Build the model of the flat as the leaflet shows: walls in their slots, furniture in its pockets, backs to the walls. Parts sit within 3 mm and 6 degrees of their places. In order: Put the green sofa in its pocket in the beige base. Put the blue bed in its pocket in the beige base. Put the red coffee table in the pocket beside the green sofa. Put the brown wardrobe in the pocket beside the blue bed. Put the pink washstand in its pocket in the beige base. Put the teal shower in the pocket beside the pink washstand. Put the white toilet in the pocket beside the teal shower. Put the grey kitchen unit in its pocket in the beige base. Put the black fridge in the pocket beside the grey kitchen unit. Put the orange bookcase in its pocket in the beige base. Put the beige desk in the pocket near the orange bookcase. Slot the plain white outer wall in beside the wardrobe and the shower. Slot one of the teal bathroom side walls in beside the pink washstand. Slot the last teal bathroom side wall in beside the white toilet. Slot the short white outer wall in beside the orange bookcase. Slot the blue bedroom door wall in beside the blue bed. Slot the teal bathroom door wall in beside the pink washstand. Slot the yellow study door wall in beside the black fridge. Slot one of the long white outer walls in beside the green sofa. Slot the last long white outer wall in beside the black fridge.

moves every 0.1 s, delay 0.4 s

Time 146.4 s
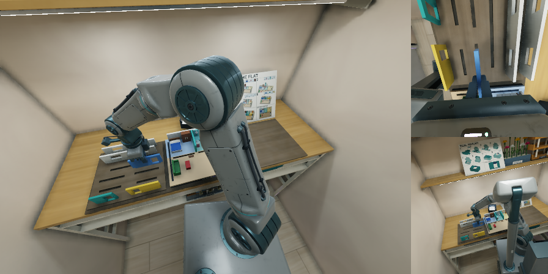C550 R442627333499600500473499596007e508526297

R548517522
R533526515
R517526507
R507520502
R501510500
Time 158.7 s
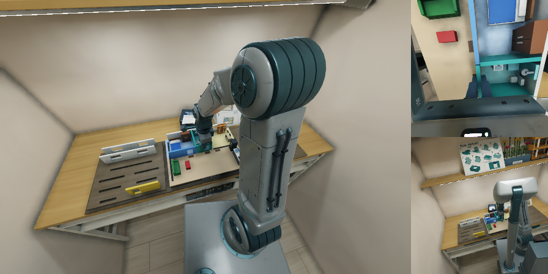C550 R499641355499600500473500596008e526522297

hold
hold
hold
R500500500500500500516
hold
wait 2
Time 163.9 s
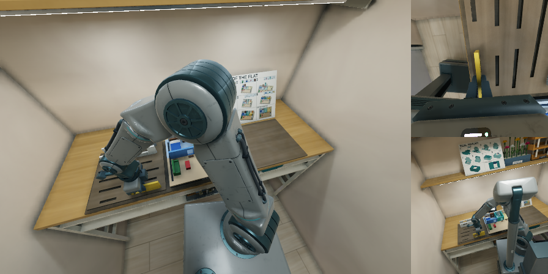C550 R436643302499600500473500596007e502526290

R550470532
R554477534
R555482535
R556483536
R557483536
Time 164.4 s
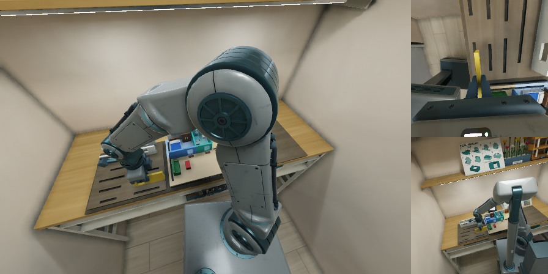C550 R447628310499600500473500596007e518520283

R557483536
R556484536
R556484536
R556484536
R556483536
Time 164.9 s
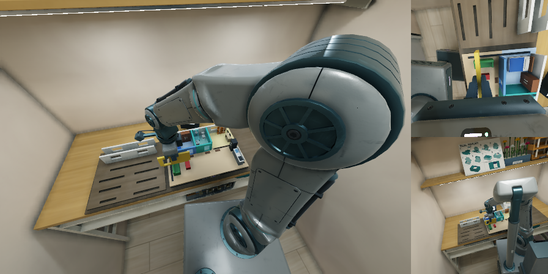C550 R475618328498600500473500596007e531517274

R557485537
R557489537
R555501535
R549515532
R533537521
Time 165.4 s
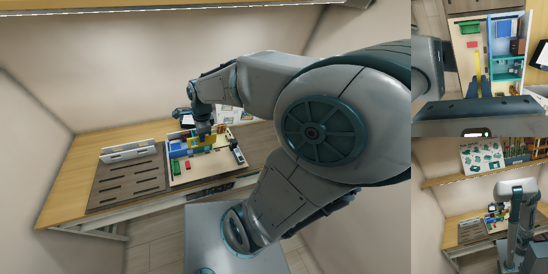C550 R503610347498600500473500596007e535517273

R515553510
R503556501
R499547500
R499533499
R499521499
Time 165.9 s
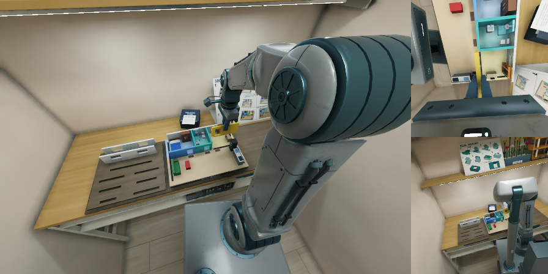C550 R526621362499600500473500596007e534518286

R500510500
hold
R500500500
hold
hold
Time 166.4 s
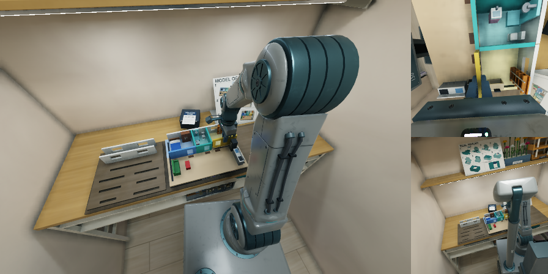C550 R526637362499600500473500596007e533521295

hold
R499500500
R498501501
R497503501
R498504501
R500505500e495501504
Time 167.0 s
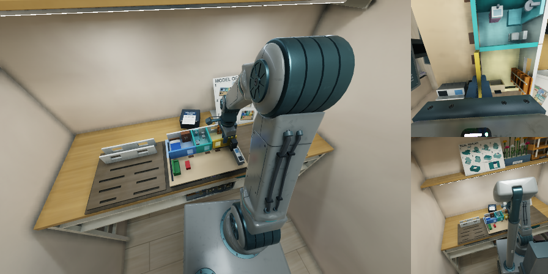C550 R526637362499600500473500596007e533521295

R501505500e495501504
R500505500e497502504
R500505500
R500505499
R500506500
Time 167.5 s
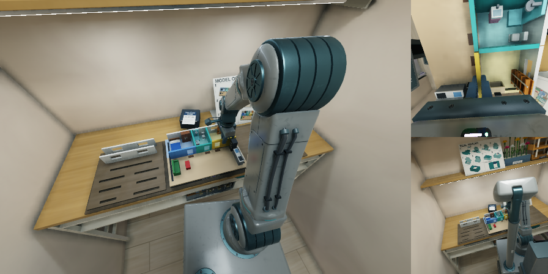C550 R525640362499600500473500596007e531521297

R500504500
R500502500
hold
hold
R500500500
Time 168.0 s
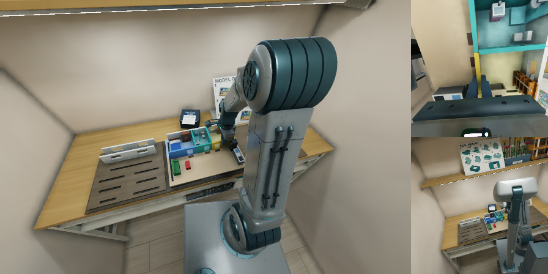C550 R525641362499600500473500596007e531522299

hold
hold
hold
R500500500500500500516
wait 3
R500496500
R500486500
R494474499
R479464497
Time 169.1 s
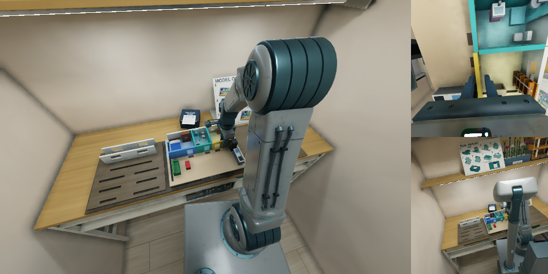C550 R525641362499600500473500596023e531522299

R460465496
R443476494
R434490492
R430500492
R430504492
